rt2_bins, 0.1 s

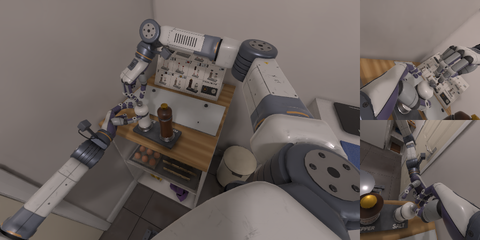R 574 -193 1058, -2 1 -100, 0 100 1, 9, tips 15 35 124, 24 59 125, 6 59 125, -10 40 66, -21 39 59. L 576 -159 997, -4 -100 -9, -100 4 0, 73, tips 15 -3 125, 24 -90 125, 7 -90 125, -10 -41 66, -22 -39 60. Base. Head -37 47. Camera 115 -48 1413, 54 -41 -73, -60 -80 0

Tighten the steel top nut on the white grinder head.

0 128 128 125 127 128 133 230 128 128 128 128 128 128 128 128 128 128 128 128 128 128 128 128 121 127 128 128 128 62 128 128 128 128 128 128 128 128 128 128 128 128 128 128 128 128 128 128 128 128
